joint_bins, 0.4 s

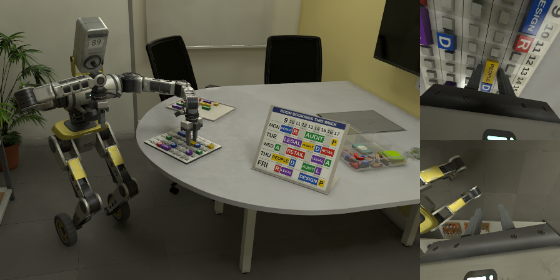R joints 115 36 -86 117 -64 97 8, 329 -98 172, 0 0 -100, 97 -25 0, 35. L joints 81 50 -76 85 -96 96 -141, 504 291 26, 0 0 -100, -8 100 0, 33. Torso joints 228. Base. Camera 1829 -867 896, -64 63 -44, 68 73 4

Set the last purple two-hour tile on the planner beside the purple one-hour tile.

128 128 128 128 128 128 128 82 141 139 136 136 137 147 147 77 128 128 128 128
